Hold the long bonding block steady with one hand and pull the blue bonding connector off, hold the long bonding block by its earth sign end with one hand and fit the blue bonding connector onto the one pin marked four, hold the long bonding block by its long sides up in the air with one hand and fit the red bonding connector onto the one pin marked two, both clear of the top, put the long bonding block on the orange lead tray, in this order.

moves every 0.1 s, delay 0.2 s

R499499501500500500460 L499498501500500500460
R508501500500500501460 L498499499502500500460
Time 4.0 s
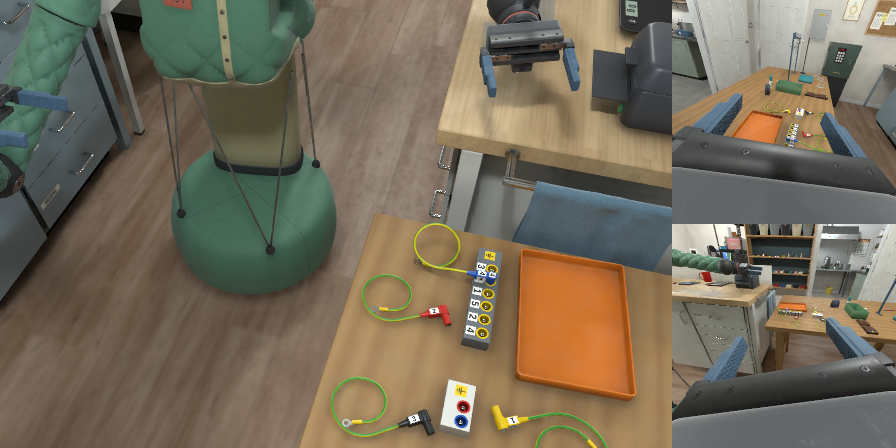C550 R398646424599507487489474404110e311745495 L579642437498507400401513503110e616627613

R522504497501500502460 L497501495504501500460
R535507494502500503460 L497503491506501500469
R544509493502500504460e520497482 L497503490506501500500
R549510492502500504466e524497480 L495503490507502499500
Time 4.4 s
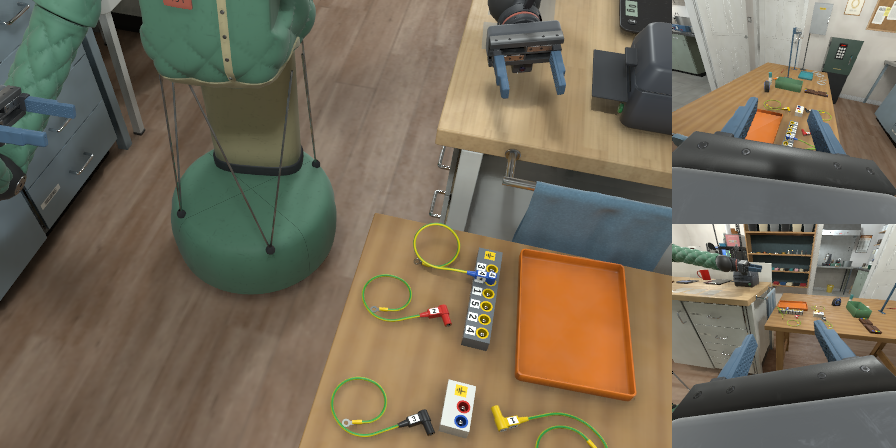C550 R407648423599510487490475404061e314744492 L578643435497513401401512505060e616620609

R550509492503500504500e524496479 L495503489508502499500
R549510492503500505500e525495479 L495504488509502500500
R549510492502501505500 L494505487510502500500
R549510492502501504500 L494507487509502500500
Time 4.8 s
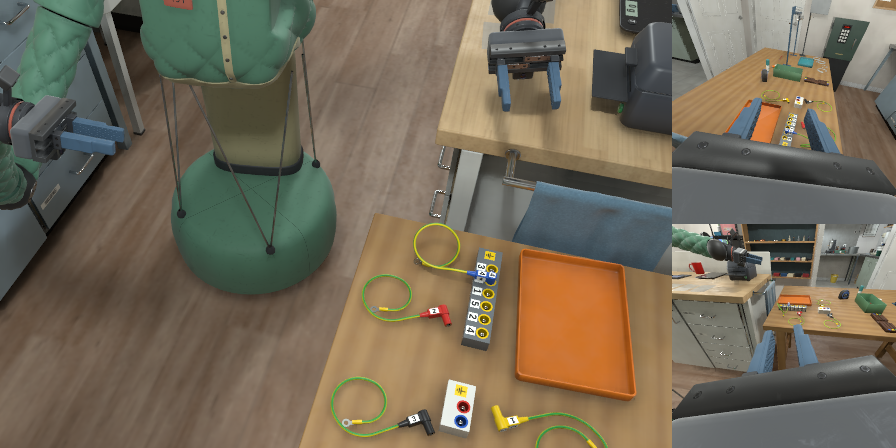C550 R430653419598517488492479403027e325743483 L576646429494525403401512509060e613603601

R549510492503500504500 L495508488509502500500
R549510492503500505500e531494480 L496510488509502500500
R549511493502500505500 L495512488509502499500
R549512492502501504500 L494515488509502500500
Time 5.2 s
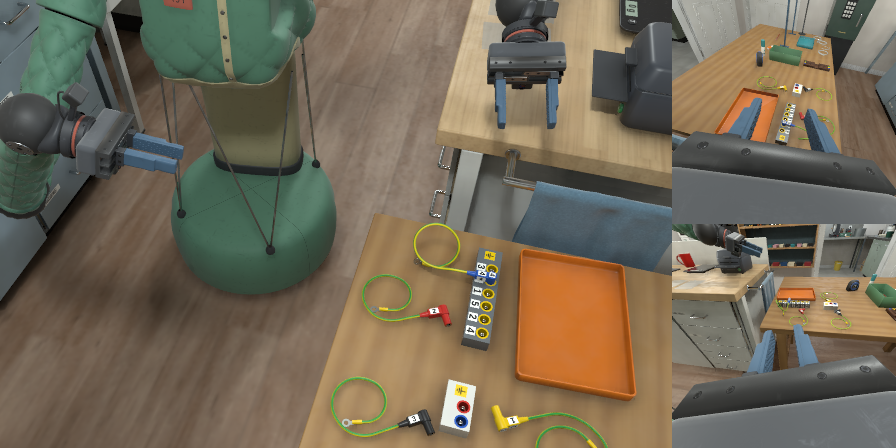C550 R452659415596525489493482402027e337740474 L575650423492539408401510513060e608584589

R549511492502501504500 L494517488510502500500
R548511492502500505500e534493485 L495519488509502500500
R548512492503500505500 L495521489509502500500
R550513492503500504500 L496523489509502499500
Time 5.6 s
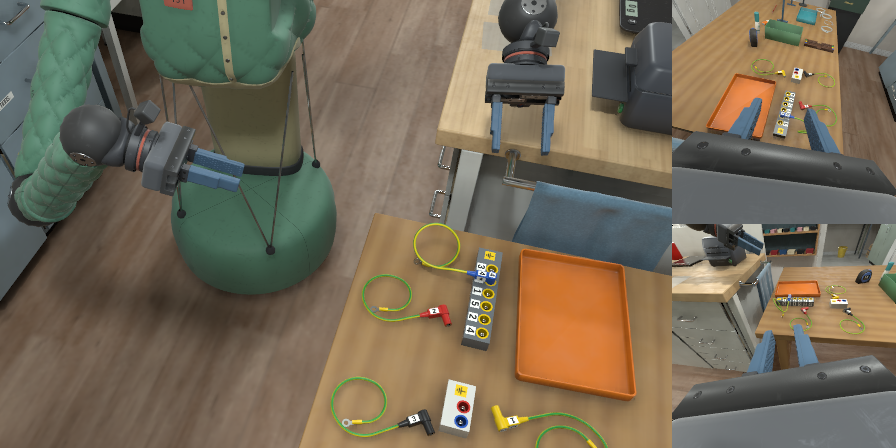C550 R474664411594531490494485401027e350736467 L572658417489551415402508518060e601570573

R548513492502501504500 L495523490508502499500
R548513492502501504500e536491489 L495524490508502500500
R548512493502500505500e539491490 L495524491508501500500
R548514492502500505500 L496523491507501500500
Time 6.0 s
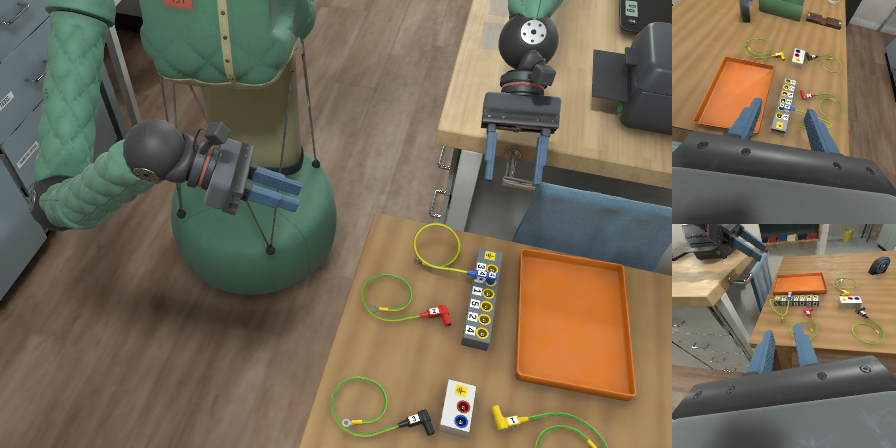C550 R496671407592538491495489401027e365732462 L571670411487562423403506521060e595561556

R548514492502501504500 L496523492506502500500
R547514492503501504500 L496522493506502500500
R548515492503500504500e540487494 L497520494506501499500
R546514492502500504500e540487496 L497518494505501499500
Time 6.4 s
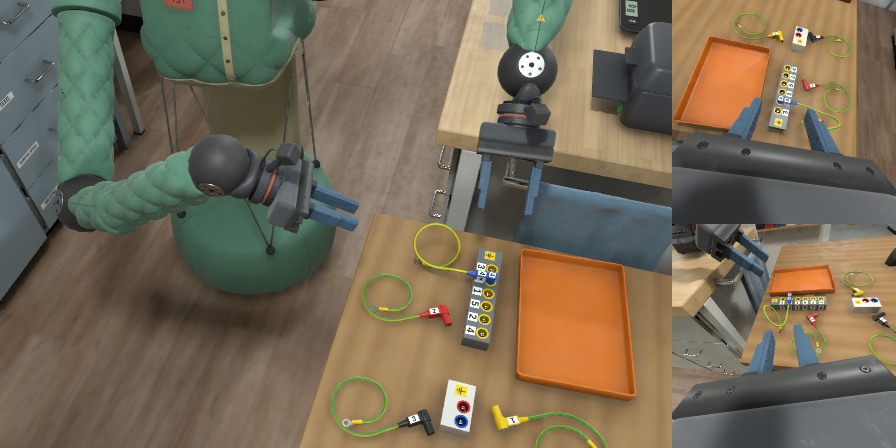C550 R518678403589545493496493400027e381727458 L569681407485570430403503524060e591558540

R547514493502501504500e541485496 L497517494505501500500
R547515493502501504500e541483496 L497515495504501500500
R545514492502500504500e531474491 L497513496504501500500
R541512493502500504500e524468487 L497511497504501500500
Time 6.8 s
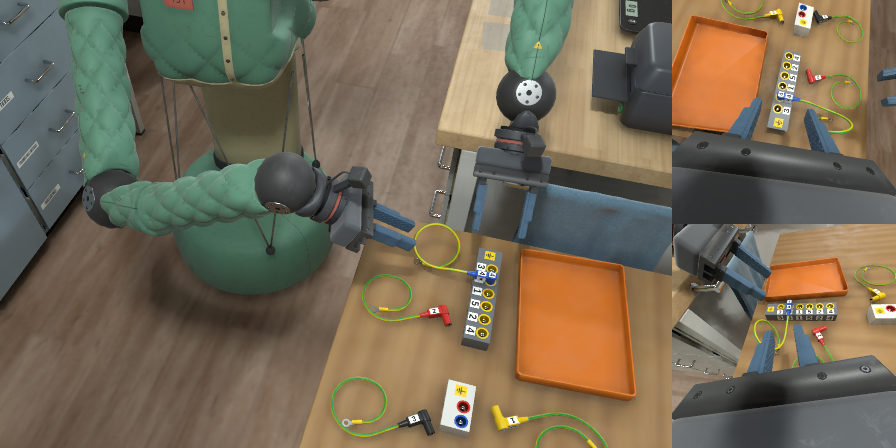C550 R539686399586551495496496400027e397721456 L569690404485575436403502526060e587557528

R536511494502501503500e520466487 L497510496503500500500
R529509495501501503500e519472491 L498508497502500500500
R524506496501500502500e520476494 L499506499502501500500
R519505497501500501500e516480495 L498505500502501500500
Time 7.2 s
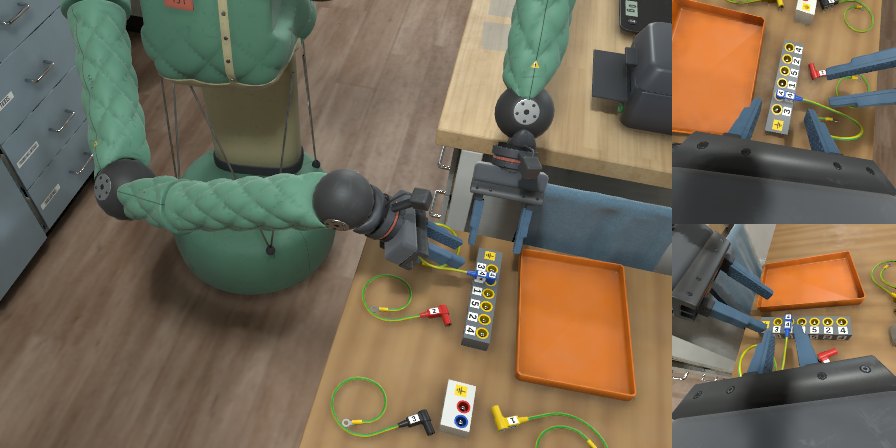C550 R556691396583556496496499400027e406707451 L568695402484578440404500526060e584557520

R514502498500501501500e513482496 L498504499
R508500499500501501500e510488498 L498502499501500499500
R502499500
L499498501500500500500
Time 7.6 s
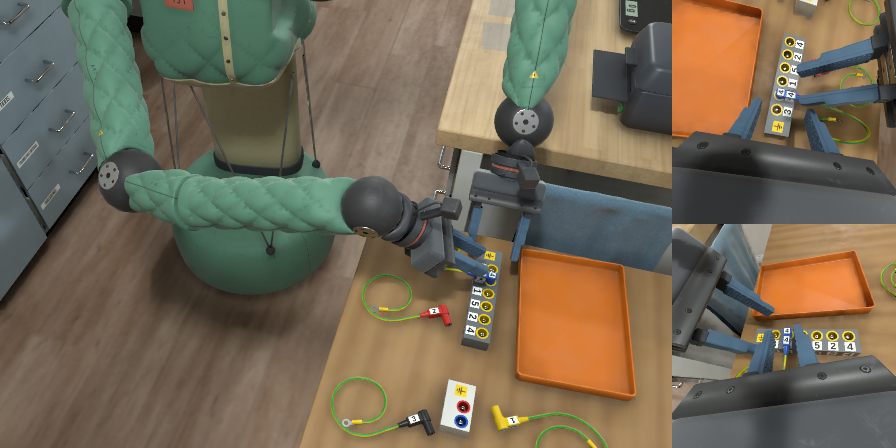C550 R563694395582557497496500400027e409700449 L567698401484580442404500527060e582557516

hold
hold
hold
L499498501
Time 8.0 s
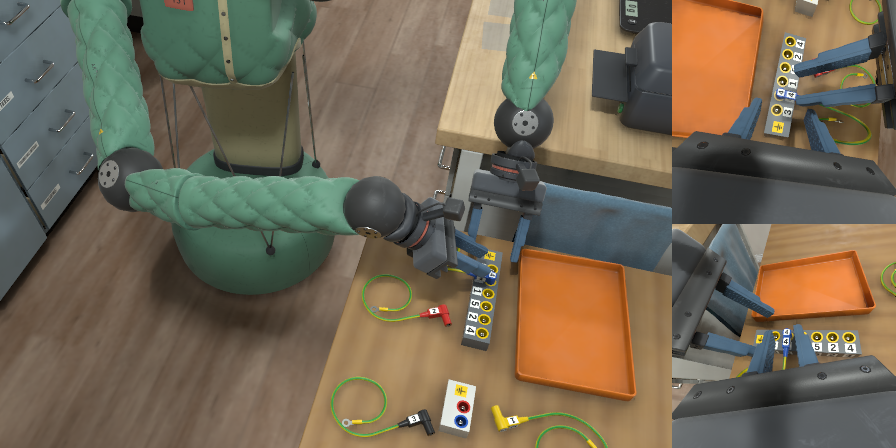C550 R563694395582557497496500400027e409700449 L568698401484580442404500527060e582557516

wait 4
R498496502 L499496502
hold
hold
hold
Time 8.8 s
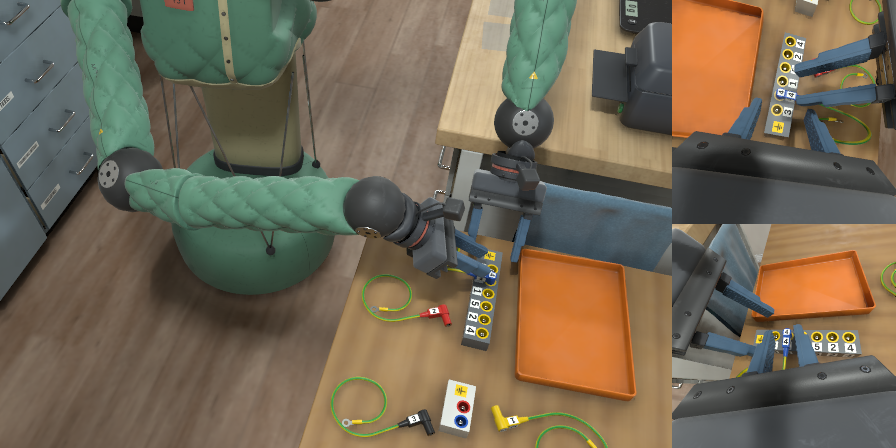C550 R563693395582557497496500400027e409700449 L567698401484580442404500527060e582556516

L499509498
L498519496
L498522496
L499518498
